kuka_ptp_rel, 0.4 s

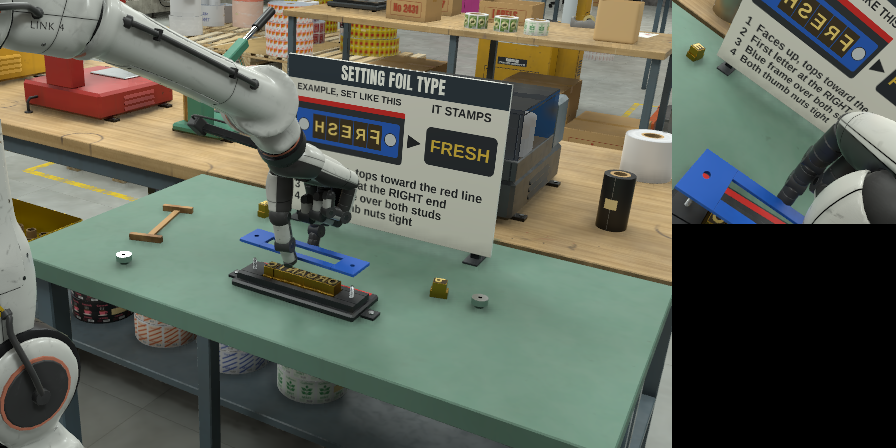R joints 17 -9 125 1 30 -20, 556 -117 81, 3 -1 -100, 98 -20 3, 24, tips 21 36 177, 21 99 178, 9 64 89, -14 61 79, -31 59 72. Torso joints 413. Base. Camera -450 -521 553, 88 31 -37, 35 -94 4

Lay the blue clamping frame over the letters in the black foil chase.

PTP_REL {A1 1.37, A2 1.94, A3 0.30, A4 5.32, A5 -0.65, A6 -7.29}
GRIP(9.3)
